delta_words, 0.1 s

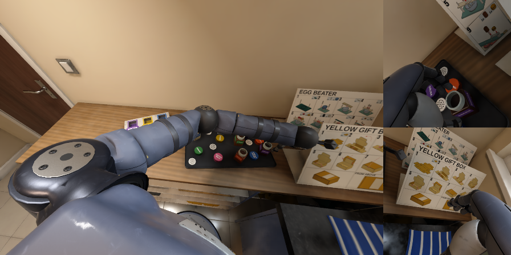R 498 265 -14, 0 100 0, 55 0 83, 96, tips 15 -12 123, 21 106 124, 4 106 125, -13 107 122, -28 104 102. L 387 520 326, 0 100 0, -27 0 -96, 47, tips 15 -16 124, 24 -78 125, 7 -78 125, -10 -40 66, -22 -39 60. Base. Head 34 50. Camera 634, 0 77 64, 100 0 0

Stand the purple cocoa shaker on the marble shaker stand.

R right 0 L left 1 down 5 away 16 ccw 1 open 1t500500500i500499500m500500500r500500500l500500500 B500500500 E500500
